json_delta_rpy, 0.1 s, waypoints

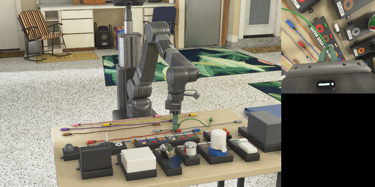R 650 2 84, 0 -1 -100, 91 -41 0, 13. Base. Camera 2094 -545 710, -92 25 -30, 27 96 -1

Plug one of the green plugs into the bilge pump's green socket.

{"arm": {"position": {"x": 36.6, "y": 40.1, "z": 2.7}, "rotation": {"roll": 11.0, "pitch": -5.1, "yaw": -6.0}, "grip": 0.00}, "base": {"forward": -0.1, "left": -0.4, "turn_left": 0.0}}
